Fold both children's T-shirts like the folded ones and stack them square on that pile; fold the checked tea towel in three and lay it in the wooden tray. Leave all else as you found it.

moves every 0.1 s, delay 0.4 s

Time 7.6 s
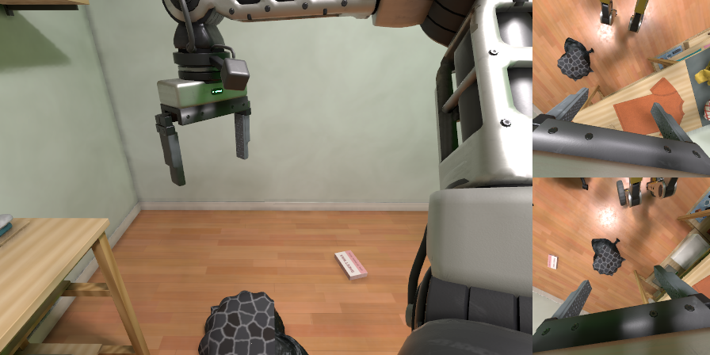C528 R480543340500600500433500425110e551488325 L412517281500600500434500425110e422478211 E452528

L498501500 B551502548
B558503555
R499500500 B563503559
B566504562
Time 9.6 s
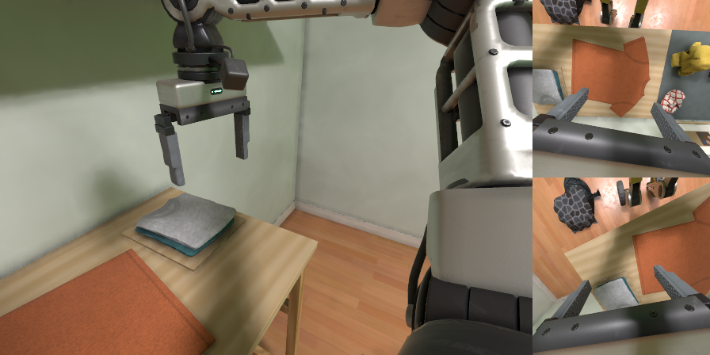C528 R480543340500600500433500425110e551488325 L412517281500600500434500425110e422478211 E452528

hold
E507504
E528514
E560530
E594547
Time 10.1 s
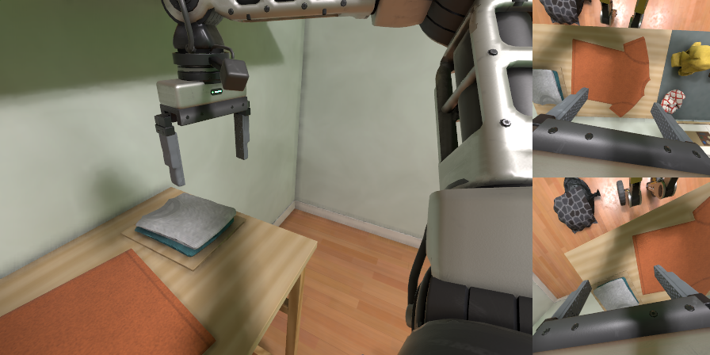C528 R480543340500600500433500425110e551488325 L412517281500600500434500425110e422478211 E452528

E618559
E629564
E622561
E600550
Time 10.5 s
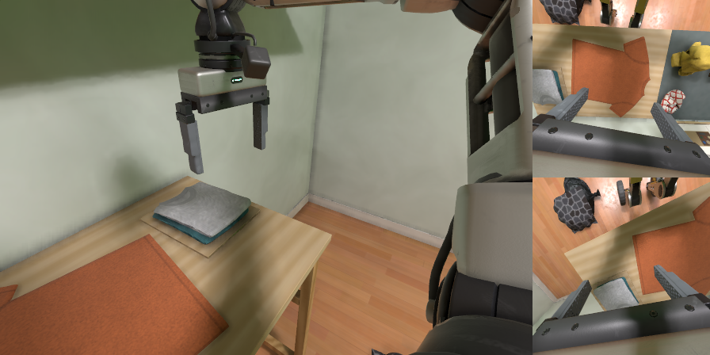C531 R491542342500600500426500432110e560487320 L417516290500600500427500432110e421476219 E458531

E564532
hold
hold
hold
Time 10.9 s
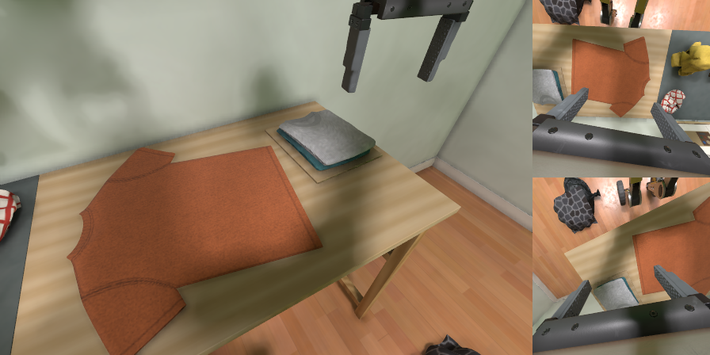C546 R549537334500600500403500478110e598481281 L459510325500600500403500477110e427471262 E487546

hold
hold
hold
R498507500500504500460 L499509497500496500460
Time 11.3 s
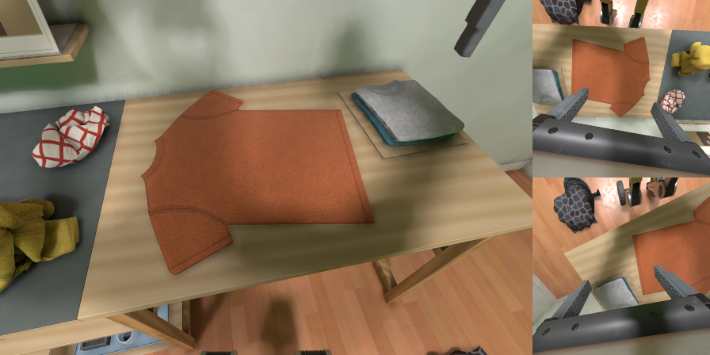C552 R570535323500600500400500499110e607479261 L480508334500600500400500499110e436469279 E500552

R496514499500509500460 L497519493500492500460
R494522499500513500460 L494529490500487500460
R493526499500515500472 L493535488500484500472e478503497
R492529499500517500500 L493539486500483500500e477506500
R492529499500518500500e503509510 L494539486500483500500e477509502
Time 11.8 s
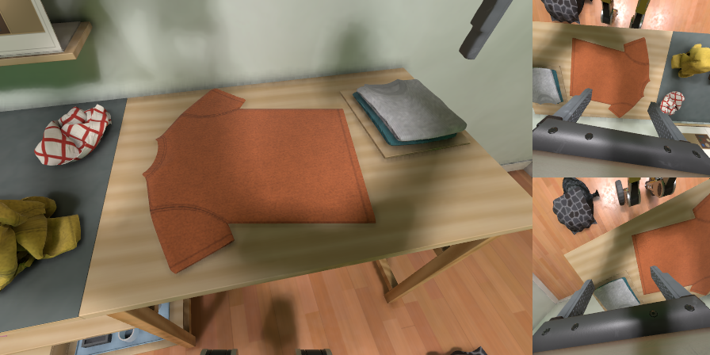C552 R570536323500600500400500502098e607479260 L481510333500600500400500497098e435469279 E500552

R492529499500517500500e503510511 L494539486500483500500
R493529500500517501500e500507510 L494539487500483500500e483509502
R492529499500517500500e500509511 L493538486500482500500e484511504
R492529499500517500500e501510512 L493538486500482499500
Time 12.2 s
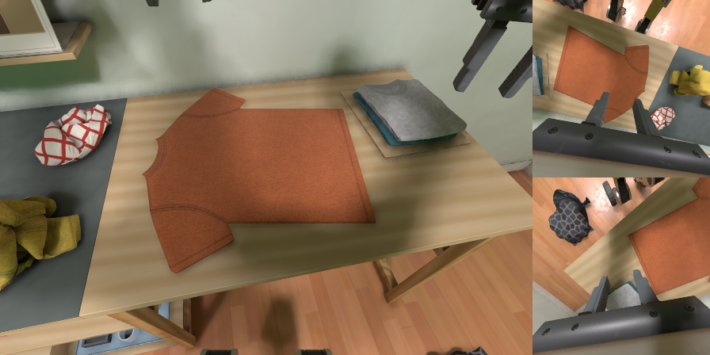C552 R567548322500600500404500527042e606479262 L478526327500600500404500473042e427470278 E500552

R492529499501517500500e499509512 L493539487500483499500e487510505
R492529499501518500500e500511513 L493539487500483500500e488513507
R492528499500518500500e498510514 L493539487500483500500e489516509
R492528500500517500500e495508514 L494538486500483500500e488519511
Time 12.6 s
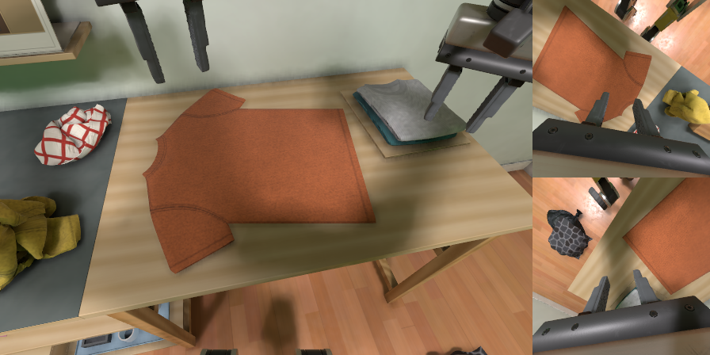C552 R564560322500600499414500550042e607483267 L475543322500600500414500449042e419474279 E500552

R492529499500517500500e497511515 L494538486500482500500e489519511
R492529499500517501500e497513515 L493539487500482500500e491519511
R492529499500517501500e494510515 L493539487500483500500e490522512
R492529499500518500500 L493539486500483500500e489527512
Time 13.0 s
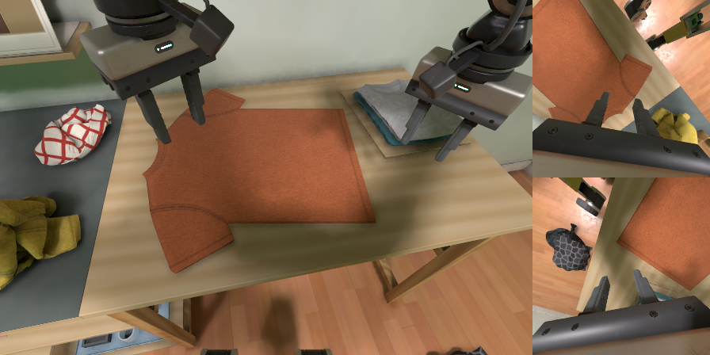C552 R560573321500600500430500571042e606488273 L472560316500600500430500429042e414479281 E500552

R492528500501518500500 L493539486500482500500e489530512
R492528500501517500500e495515515 L493538487500482500500e489533512
R493529499500517500500e495518516 L494538487500483500500e488536511
R493529499500518500500e491515516 L494539486500483500500e489537509
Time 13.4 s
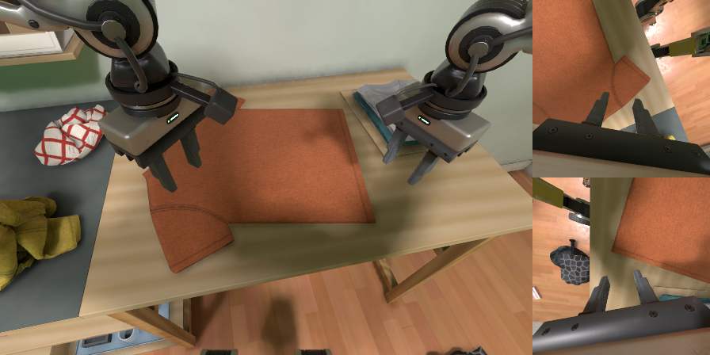C552 R557586321500600500450500587042e604492280 L469577310500600500450500413042e410488286 E500552

R492528499500517500500e490514515 L493539486500483500500e491535506
R492527499500517500500e494520513 L493537487500483500500e491535505
R494523499500514500500e496518511 L495531489500485500500e493530502
R496518500500511500500e494510508 L496523492500489500500e494524501
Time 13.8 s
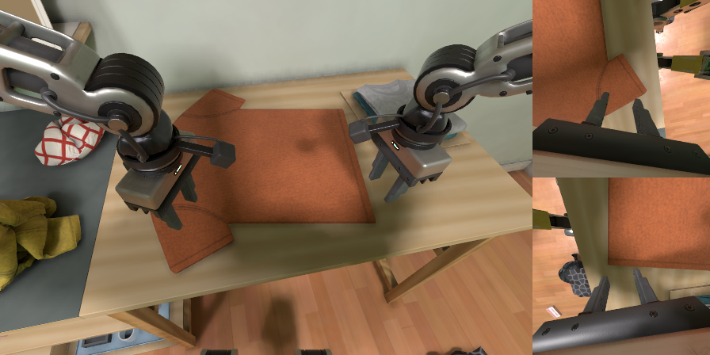C552 R554598320500600500474500597042e600498287 L467594304500600500474500403042e405502291 E500552

R497509500 L498513496
L499504499500498500500
hold
R501500500
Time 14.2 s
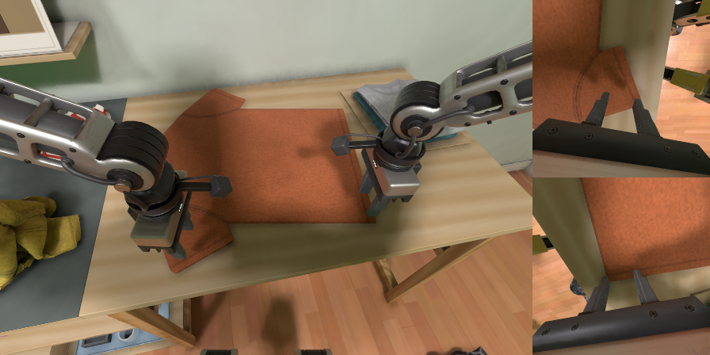C552 R551609320500600500497500600042e597505293 L464608299500600500497500400042e402517294 E500552

hold
hold
R500502500 L500502500
R500505499 L500505500
L500505500
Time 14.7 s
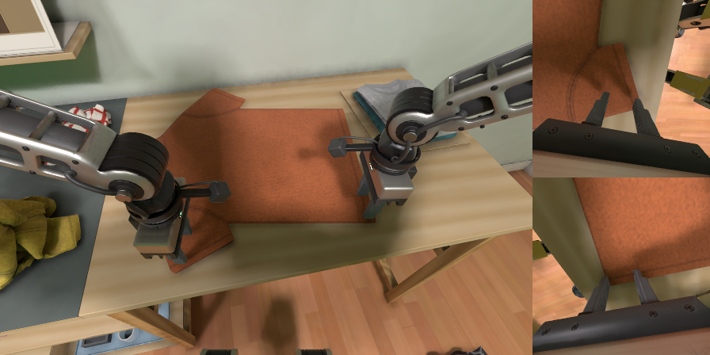C552 R550610320500600500500500600042e595506294 L464610298500600500501500400042e401520294 E500552

R501502500
hold
R500500500 L500500500
hold
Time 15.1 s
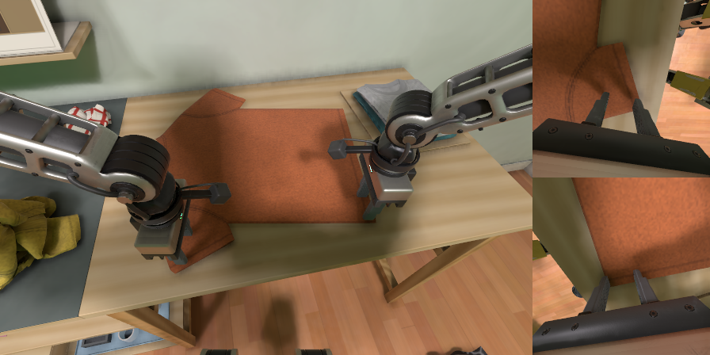C552 R550612320500600500499500600042e595506294 L464611298500600500501500400042e401521294 E500552

R499490500
R499473501501501500500
R499460501
R499456500
R499466500499500501500
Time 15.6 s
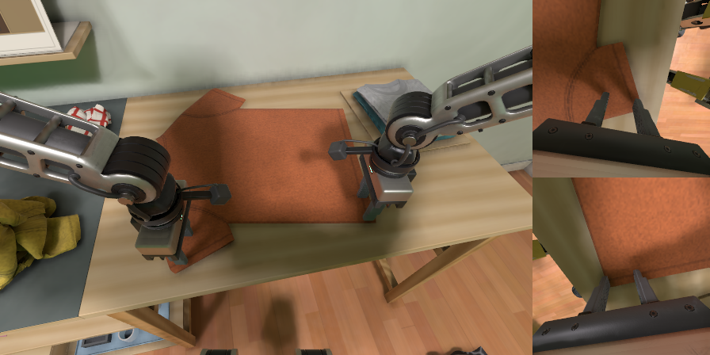C552 R550612320500600500500500600042e595507295 L464612298500600500500500400042e401521294 E500552

R499484500
hold
hold
hold
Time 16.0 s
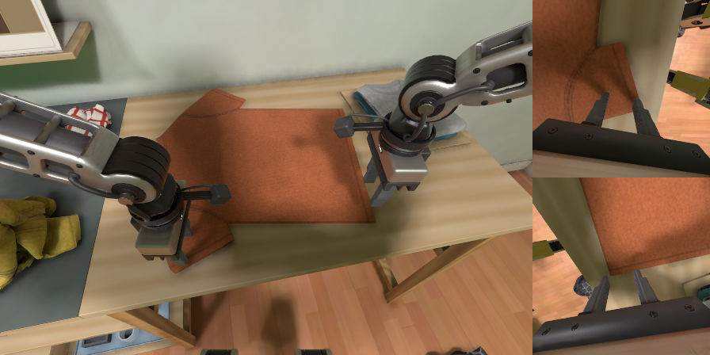C552 R550600320500600501500499600042e598498289 L464612298500600500500500400042e401521294 E500552

hold
R501500500
R502499501
R506498501501501499500
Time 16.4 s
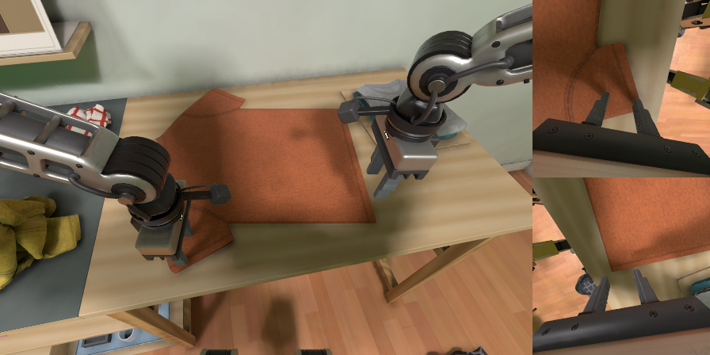C552 R550593320499600500500500600042e599497287 L464612298500600500500500400042e401521294 E500552

R511497502501503499500
R515496502501504499500
R519495503501505499500e507494490
R522493503502505499500e508492487
R525492503502506498500e510493485
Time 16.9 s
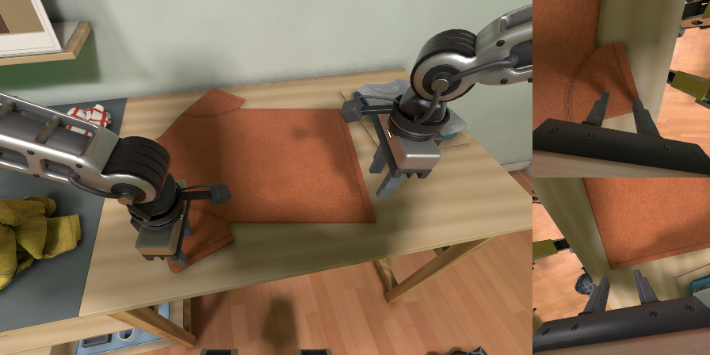C552 R551592320500600501501499600042e600496287 L464612298500600500500500400042e401521294 E500552

R529492501502507498500e512494482
R531491500502508499500e514494479
R532491499502509500500e515495477
R533491497501509501500e515496475
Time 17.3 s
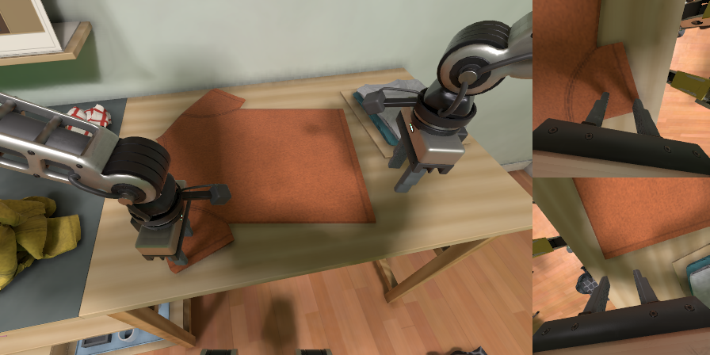C552 R560590322502600503509497600042e603494282 L464612298500600500500500400042e401521294 E500552

R533492494501510502500e516498473
R532493492501510502500e517500471
R531496490501511503500e517503470
R528498488501511504500e517507469
